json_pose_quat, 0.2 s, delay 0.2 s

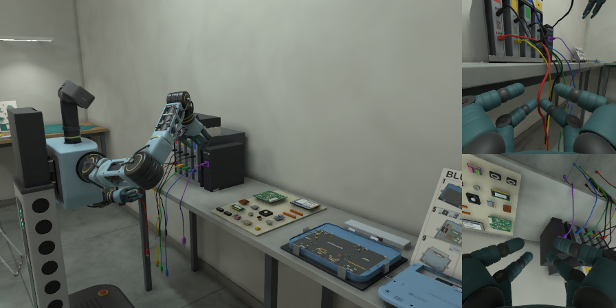R 434 -336 1016, 49 18 -85, -34 94 0, 36, tips 19 -26 111, 19 26 111, -19 18 131, -19 -18 131. L 363 112 715, 70 -70 18, -71 -71 0, 37, tips 19 27 111, 19 -26 111, -19 -9 128, -19 8 129. Base. Camera -317 -1495 1324, 60 77 -24, 79 -62 -1
{"right": {"position": [0.434, -0.336, 1.016], "rotation": [0.268, -0.167, 0.948, 0.049], "gripper": 0.036, "thumb": [0.019, -0.026, 0.111], "index": [0.019, 0.026, 0.111], "middle": [-0.019, 0.018, 0.131], "ring": [-0.019, -0.018, 0.131]}, "left": {"position": [0.363, 0.112, 0.715], "rotation": [0.293, 0.591, -0.246, 0.710], "gripper": 0.037, "thumb": [0.019, 0.027, 0.111], "index": [0.019, -0.026, 0.111], "middle": [-0.019, -0.009, 0.128], "ring": [-0.019, 0.008, 0.129]}, "base": [0.000, 0.000, 0.000]}

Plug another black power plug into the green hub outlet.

{"right": {"index": [0.019, 0.027, 0.111], "middle": [-0.019, 0.019, 0.131], "ring": [-0.019, -0.019, 0.130]}, "left": {"position": [0.366, 0.113, 0.713], "rotation": [0.292, 0.593, -0.245, 0.709], "index": [0.019, -0.027, 0.111], "middle": [-0.019, 0.005, 0.122], "ring": [-0.019, -0.005, 0.122]}}
